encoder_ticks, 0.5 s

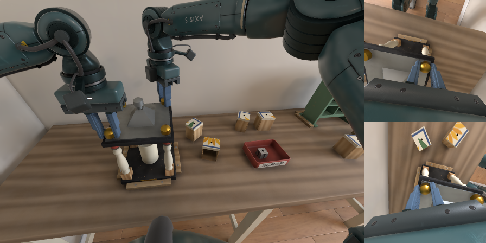R joints 121 2 -120 62 -49 83 113, 528 -4 213, 0 1 -100, -90 -45 0, 25. L joints 105 39 -83 111 -73 101 -108, 394 134 214, 0 0 -100, 3 100 0, 25. Torso joints 319. Base. Head -7 39. Camera 114 -10 458, 77 -9 -63, -12 -99 0
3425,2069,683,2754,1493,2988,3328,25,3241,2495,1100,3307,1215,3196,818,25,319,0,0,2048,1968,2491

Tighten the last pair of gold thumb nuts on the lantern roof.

3471,2042,591,2756,1589,2950,3856,19,3204,2489,1145,3307,1197,3225,262,19,318,0,0,2048,1970,2491
